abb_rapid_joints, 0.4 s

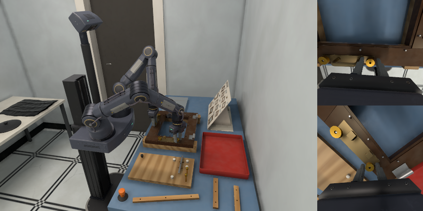R joints -11 63 15 81 -43 52 85, 519 -8 93, 0 0 -100, 58 82 1, 31. L joints 11 39 18 134 -75 33 -107, 315 168 92, 1 0 -100, -5 -100 0, 36. Torso joints 593. Base. Camera 705 -1111 907, -24 86 -45, 97 24 -5
T_ROB_R: MoveAbsJ [-11.0,63.4,15.2,80.7,-42.7,52.2,85.4], vmax, fine, tool0;
T_ROB_R: g_MoveTo 31.4;
T_ROB_L: MoveAbsJ [10.9,38.6,18.1,134.0,-74.6,32.6,-107.4], vmax, fine, tool0;
T_ROB_L: g_MoveTo 35.8;
Set_torso [593.3];
Set_base [0.0,0.0,0.0];

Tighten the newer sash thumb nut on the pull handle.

T_ROB_R: MoveAbsJ [-6.6,64.6,22.6,80.9,-50.2,55.7,50.3], vmax, fine, tool0;
T_ROB_R: g_MoveTo 17.4;
T_ROB_L: MoveAbsJ [5.2,37.7,12.1,133.9,-71.0,29.5,-62.3], vmax, fine, tool0;
T_ROB_L: g_MoveTo 31.3;
Set_torso [592.4];
Set_base [0.0,-0.1,0.0];
